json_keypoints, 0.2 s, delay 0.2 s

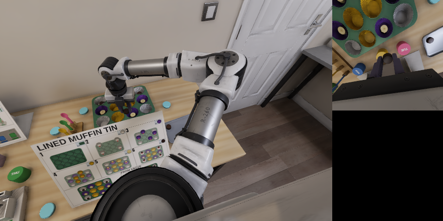R 686 46 151, 0 -1 -100, -19 -98 1, 27. Base. Head -16 52. Camera 242 -21 668, 59 -17 -79, -28 -96 0
{"arm": {"points": [686.5, 46.8, 270.7, 690.4, 69.2, 150.5, 681.4, 23.0, 150.9]}, "base": [0.0, 0.0, 0.000], "head": [-0.281, 0.908]}

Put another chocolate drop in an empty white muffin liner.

{"arm": {"points": [718.8, 127.1, 229.7, 723.1, 148.8, 109.7, 714.5, 104.5, 109.8]}, "base": [0.0, -0.2, 0.000]}
